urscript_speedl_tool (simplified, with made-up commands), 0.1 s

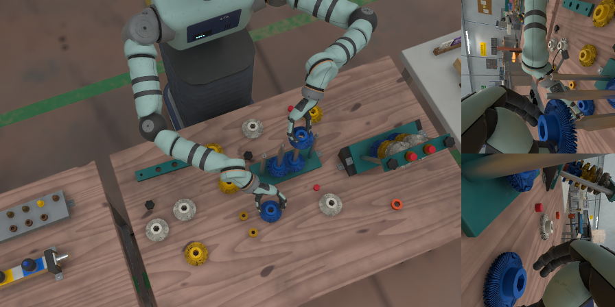R 108 1483 436, 14 81 -57, 99 -6 16, 51, tips 12 8 104, 18 71 105, 3 71 105. L 197 1290 608, 26 81 -53, 86 6 51, 31, tips 13 -22 104, 17 -65 107, 4 -67 105. Base. Camera 1525, -1 92 39, 100 1 0

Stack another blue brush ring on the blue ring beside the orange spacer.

right: speedl(in_tool([0.035, -0.004, 0.049, -0.02, 0.02, 0.12]), a=5)
right: rq_move(95)
right: set_thumb([0.000, 0.000, 0.000])
right: set_index([0.000, 0.000, 0.000])
right: set_middle([0.000, 0.000, 0.000])
left: speedl(in_tool([0.079, 0.008, 0.112, 0.01, 0.00, 0.03]), a=5)
left: rq_move(204)
left: set_thumb([0.000, 0.000, 0.000])
left: set_index([0.000, 0.000, 0.000])
left: set_middle([0.000, 0.000, 0.000])
set_base([0.000, 0.000, 0.00])
